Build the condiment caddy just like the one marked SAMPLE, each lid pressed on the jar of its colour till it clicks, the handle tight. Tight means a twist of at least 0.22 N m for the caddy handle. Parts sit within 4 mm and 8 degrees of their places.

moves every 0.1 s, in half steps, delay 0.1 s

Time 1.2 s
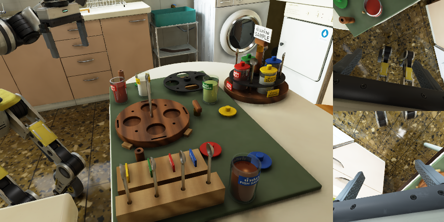C532 R381535367500600500545500589110e331492317 L421547420500600500455500411110e421504491

hold
B505500495
B517500482
B533499465
B546498452
R501502496 L503502495 B552497446
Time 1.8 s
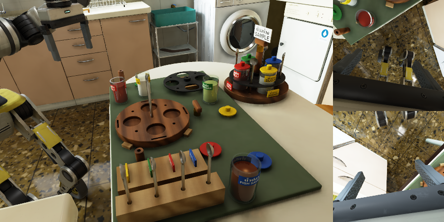C532 R385535359500600500552500586110e331492313 L429547408500600500449500414110e430504482

B551498447
B544498454
B531499467
R499498503 B514499484
R499498504 L497498505 B503500501
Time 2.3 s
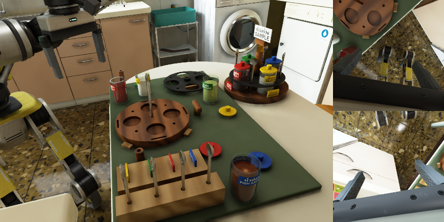C532 R393535336500600500565500576110e332492300 L444547378500600500435500424110e459504449

B502500516
B507500527
L502502499 B511500538
L501500502 B515501548
R501500502 B518501557
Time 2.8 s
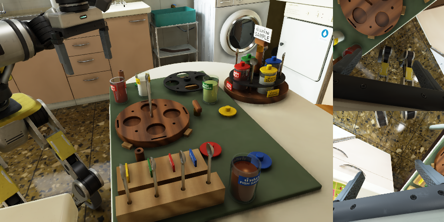C532 R401535339500600500558500582110e342492297 L448547385500600500442500418110e459504454

R503500501 B520501564
B521501570
B522502575
B523502578
B523502578
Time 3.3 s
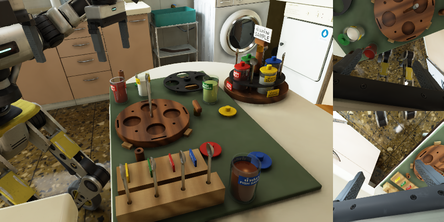C532 R427535350500600500535500594110e379492293 L461547406500600500465500406110e453504475

B523501576
B522501573
B520501569
B518502562
B516501553
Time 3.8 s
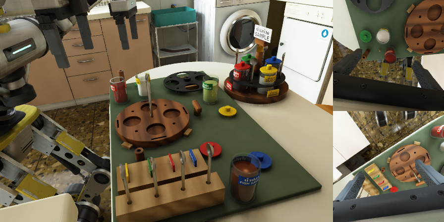C532 R451535367500600500508500600110e420492300 L467547431500600500492500400110e441504495

B513501544
B510500533
B506500522
R499500498 B503500510
L501500497
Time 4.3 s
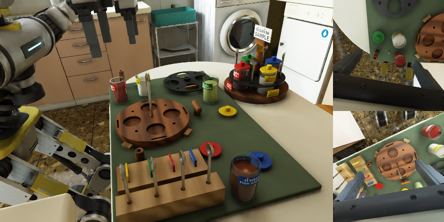C532 R460535378500600500495500600110e441492309 L468547444500600500506500400110e432504505

hold
hold
hold
R517520482499518498460
R536544461499538496460
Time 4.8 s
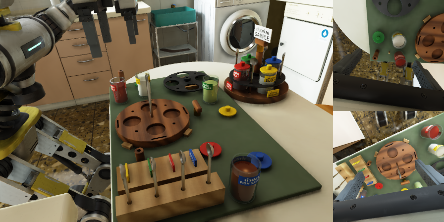C532 R460535378500600500496500600109e442492309 L468547443500600500506500400110e432504505

R548560447501550496460
R553564441500556494460
R554566439498560494473e489526466
R554568439496560495500e492522473
R556568438496560495500
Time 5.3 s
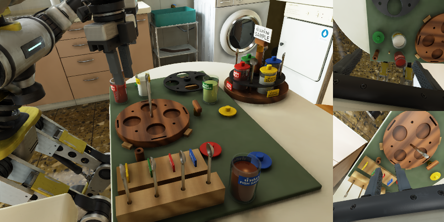C532 R473552363504600498545500589028e440500300 L468547443500600500506500400110e432504505

R556568438496560495500
R554566437496558495500
R554566437494558495500
R554568439494558495500
R551568442494556495500e513520502
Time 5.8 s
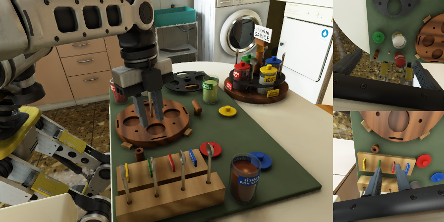C532 R488571346505599491586501552028e441508295 L468547443500600500506500400110e432504505

R540564454495546497500
R526556469495530497500
R512536486497514499500
R505512496
hold
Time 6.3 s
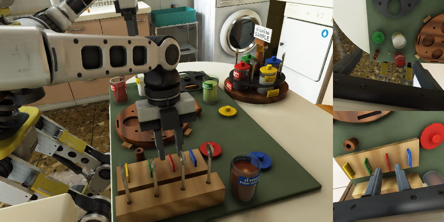C532 R496585337503599486597501523028e444513296 L468547443500600500506500400110e432504505

hold
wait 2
R498526501
R499548503
R498538501
R500512500
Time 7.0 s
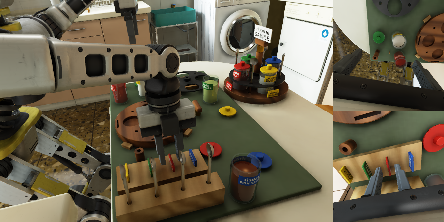C532 R496590337503599486597500524028e445515296 L468547443500600500506500400110e432504505

hold
R500500500500500500472
hold
hold
hold
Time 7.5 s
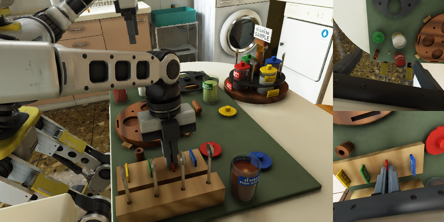C532 R496591337503599486597500524003e445516296 L468547443500600500506500400110e432504505

R500496500
R500472500
R497446503
R478446524
R456462547e494472508
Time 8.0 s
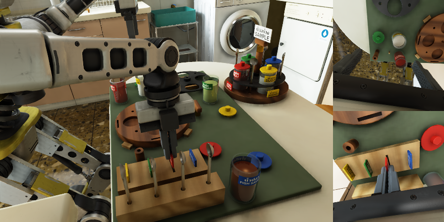C532 R495584338503599486597500524003e444514296 L468547443500600500506500400110e432504505

R442480562e500472515
R434494569e509478520
R432502572e515484527
R433502574e517482533
R431502574
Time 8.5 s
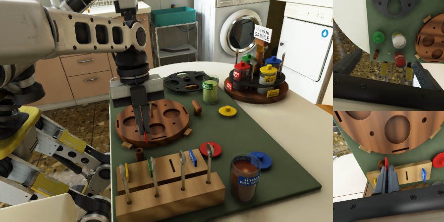C532 R479580356503599486597500524003e445507300 L468547443500600500506500400110e432504505

R431502574
R433502574
R436504570
R445516557
R460526540e520498544
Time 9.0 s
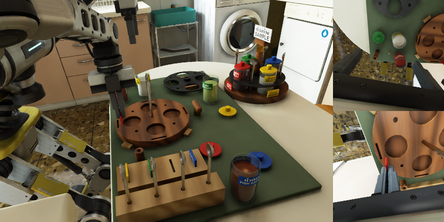C532 R461581375503599486597500524003e452503314 L468547443500600500506500400110e432504505

R479520521e510498526
hold
hold
hold
R502508499
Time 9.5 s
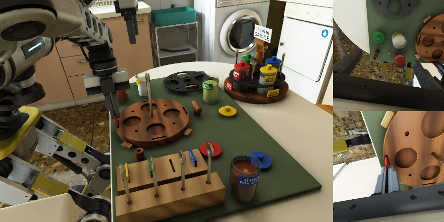C532 R457585379503599486597500524003e454502320 L468547443500600500506500400110e432504505

R503516501
R501522502502500499500
R500520500
R499512498
hold
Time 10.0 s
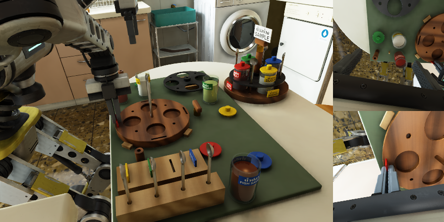C532 R457589379503599487597500524003e455504320 L468547443500600500506500400110e432504505

hold
R500502500500500500511
hold
hold
hold
R500484500 L502492512500500500460
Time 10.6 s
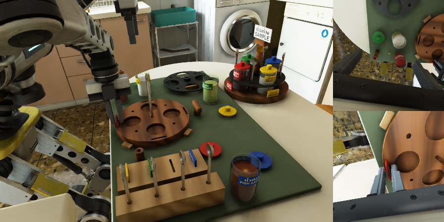C532 R457589379504599487597500524014e456504320 L468547443500600500506500400110e432504505

R500454500 L507480536500500500460
R512442484 L510480551500500500460
R529454453 L511494553
R545476425498500501514 L510504537
R553494410e461516424 L505504517
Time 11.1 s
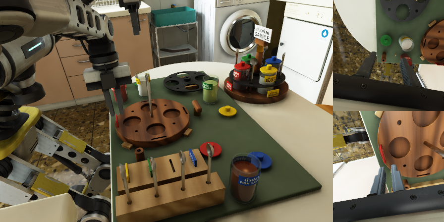C532 R461579372504599487597500524017e451502313 L470544454500600500506500400052e428506509

R557504407e461522429
R556506405e460526433
R556508405e462530441
R556508405e465530450
R551516415e471526461
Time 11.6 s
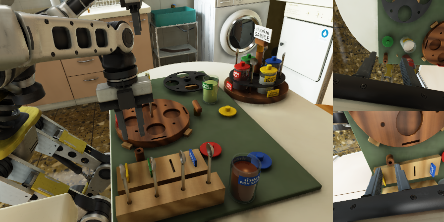C532 R476580347503599487597500524028e440508294 L470544455500600500506500400052e428507510

R542528432e484524476
R528526456e494518487
R513514481e499506496
hold
hold
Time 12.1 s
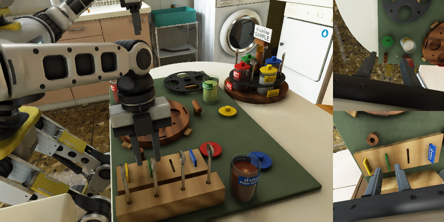C532 R484585334503599487597500524028e436514288 L470544455500600500506500400052e428506510

hold
R498526501e505524496
R499550503e511536496
R500540500
R501512502500500500472
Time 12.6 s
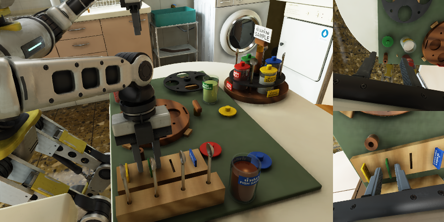C532 R484591334503599486597500524028e437518288 L470544455500600500506500400052e428507510

hold
hold
hold
R500494500
R500470500
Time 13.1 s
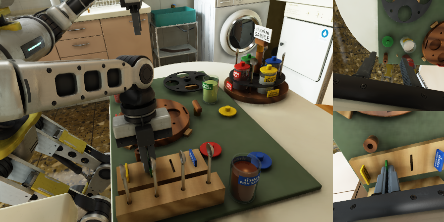C532 R484591334503599486597500524003e438518288 L470544455500600500506500400052e428507510

R497446505500502500500
R486440530500518500500
R473448561500538500500
R461464583500550500500e531462545
R456476594500556500500e536460556
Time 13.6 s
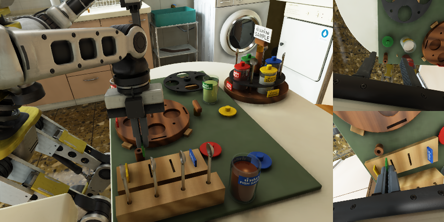C532 R480579343501599486600500505003e439513291 L470544455500600500506500400052e428507510

R457482597501560502500e539462563
R463482602503562501500
R474482605502564499500
R483480606500564500500
R494480607500564500500
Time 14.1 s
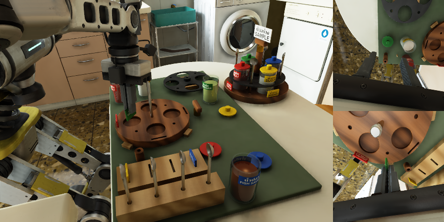C532 R470573370493599488587500451003e449503309 L470544455500600500506500400052e428507510

R502482606502564499500e524476591
R512486605502562499500e518480591
R519490601502558499500
R520506590500554500500
R518524578502546499500
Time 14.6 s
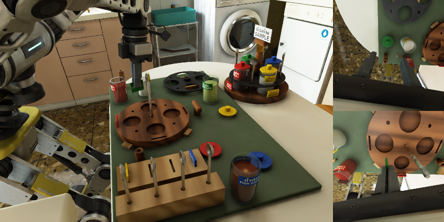C532 R472569399487599493546500411003e456498334 L470544455500600500506500400052e428507510

R514544557502534499500
R509554535500522500500
R506556519500510500500
R503552510501504497500
R501532502
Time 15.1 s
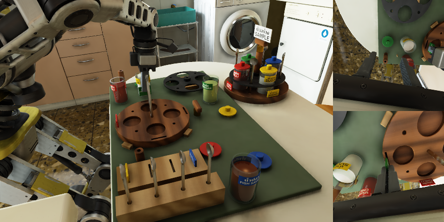C532 R475582410486599496524500403003e460504347 L470544455500600500506500400052e428507510

R499510498500500500500
hold
hold
R503508501
R503516501
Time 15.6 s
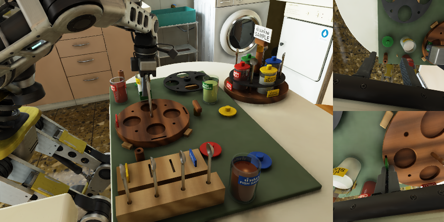C532 R475585410486599497524500403003e461506348 L470544455500600500506500400052e428507510

R503520501
R500520500
hold
R500504500
hold
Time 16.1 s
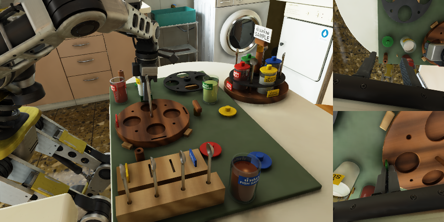C532 R476589410486599497524500403003e462508348 L470544455500600500506500400052e428507510

hold
R500500500500500500511
hold
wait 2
R500496500
R500470500
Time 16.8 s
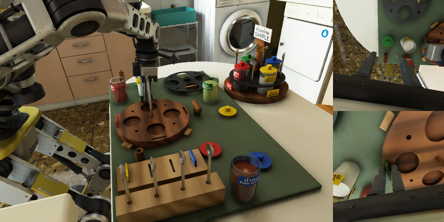C532 R476589410486599497524500403014e462508348 L470544455500600500506500400052e428507510

R501438497
R508416491501506497500
R517414480501514497500
R538442454501532496500e482466462
R560478431500546494500
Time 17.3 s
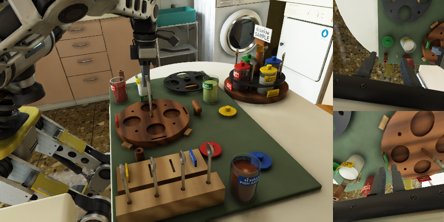C532 R477573408488599498519500402014e458501344 L470544455500600500506500400052e428507510

R571502419500554492500
R572512416499556490514
R567514414496558489500
R562516409494558489500
R554518405495560491500e492512448
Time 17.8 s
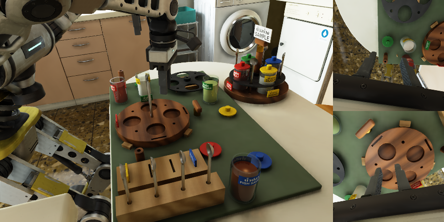C532 R495572387496600501470500405028e456499330 L470544455500600500506500400052e428507510

R547520401494562489500e494522441
R535520397493564490500e495532437
R524520396491566492500e488532437
R516520392489568493500e485530440
R511522394490566495500e485530446
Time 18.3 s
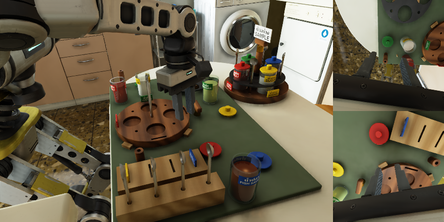C532 R506577360504600496422500438028e453505314 L470544455500600500506500400052e428507510

R508530413491554497500e489532457
R505536437493538498500e496528474
R502524468495520497500
R501508489
hold
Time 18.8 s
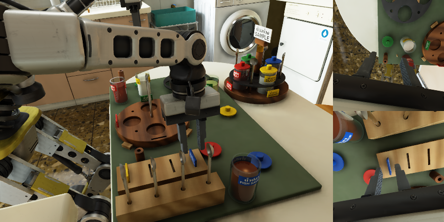C532 R508584340504599487403500476028e451512305 L470544455500600500506500400052e428506510

R500500500
R500504500
R501528502
R501548502
R500538500
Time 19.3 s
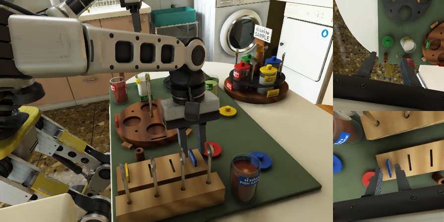C532 R508589340504599486403500476028e451513305 L470544455500600500506500400052e428506510

R500512500500500500472
hold
hold
hold
R500496500
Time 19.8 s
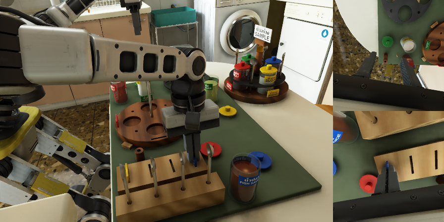C532 R508592340504599486403500476003e452515305 L470544455500600500506500400052e428506510

R500470500
R501446502500496500500
R501446516500472500500
R501462531500446500500
R500482540500430500500
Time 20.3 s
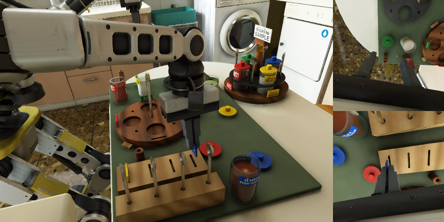C532 R509582342506599487407500463003e451512305 L470544455500600500506500400052e428506510

R501494544500424500500
R502500546500422500500e506498511
R500502546500422500500
R500500546500420500500
R500502546500420500500
